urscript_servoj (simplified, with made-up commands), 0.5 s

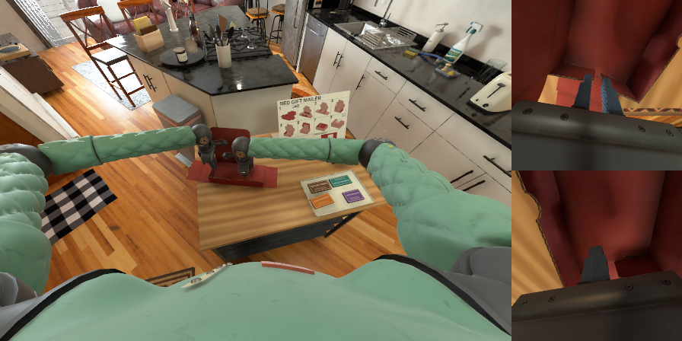R joints 59 26 -90 104 59 -84 -9, 631 32 40, 0 0 -100, 100 -3 0, 0. L joints 66 48 -92 108 68 -73 -29, 684 194 68, 0 -5 -100, -100 3 -1, 17. Torso joints 829. Base. Head -3 54. Camera 135 -1 778, 58 -3 -82, -5 -100 0
right: servoj([1.0317, 0.4607, -1.5640, 1.8219, 1.0345, -1.4678, -0.1580])
right: rq_move(255)
left: servoj([1.1449, 0.8294, -1.6108, 1.8778, 1.1926, -1.2786, -0.4995])
left: rq_move(215)
set_torso([0.829])
set_base([0.000, 0.000, 0.0000])
set_head([-0.0454, 0.9489])

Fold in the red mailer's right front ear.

right: servoj([1.0405, 0.5738, -1.5318, 1.8613, 1.0640, -1.4607, -0.1753])
left: servoj([1.1416, 0.8306, -1.6118, 1.8736, 1.1929, -1.2769, -0.5024])
left: rq_move(210)
set_head([-0.0434, 0.9460])
